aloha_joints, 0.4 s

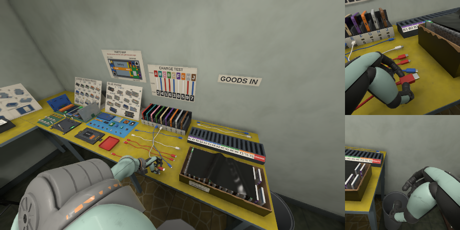R joints -6 50 12 129 91 -77 59, 376 -289 1015, 3 57 -82, 100 -4 1, 14, tips 14 21 91, 14 58 91, 6 37 62. L joints -37 26 13 122 67 -47 32, 260 351 843, 24 -52 -82, -91 -42 0, 5, tips 15 -26 90, 16 -50 92, 5 -38 53. Torso joints 319. Base. Head 44 35. Camera 82 61 1464, 56 57 -60, 69 -72 -4
[-0.649, 0.457, 0.224, 2.136, 1.170, -0.820, 0.551, 0.07, 0.015, -0.026, 0.090, 0.016, -0.050, 0.092, 0.005, -0.038, 0.053, -0.097, 0.881, 0.212, 2.244, 1.580, -1.350, 1.021, 0.17, 0.014, 0.021, 0.091, 0.014, 0.058, 0.091, 0.006, 0.037, 0.062, 0.319, 0.000, 0.000, 0.000, 0.761, 0.609]

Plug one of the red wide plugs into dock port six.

[-0.516, 0.306, 0.338, 2.117, 0.943, -0.940, 0.835, 0.00, 0.015, -0.035, 0.086, 0.017, -0.041, 0.086, 0.005, -0.038, 0.053, -0.097, 0.882, 0.214, 2.245, 1.581, -1.351, 1.023, 0.17, 0.014, 0.021, 0.091, 0.014, 0.058, 0.092, 0.006, 0.037, 0.062, 0.319, 0.000, 0.000, 0.000, 0.760, 0.609]
